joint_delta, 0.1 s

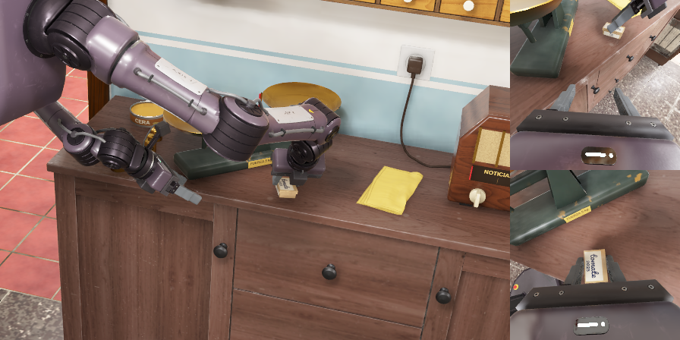R joints 30 62 -42 72 -51 11 43, 548 -381 41, 40 46 -79, 67 -74 -9, 42. L joints 38 -2 -107 84 32 -63 55, 372 -231 39, 68 -38 -63, -49 -87 0, 73. Torso joints 783. Camera -918 -1198 1010, 74 46 -49, 55 -83 6

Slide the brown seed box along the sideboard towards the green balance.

R502495489537458517488498 L498500506496494504500500
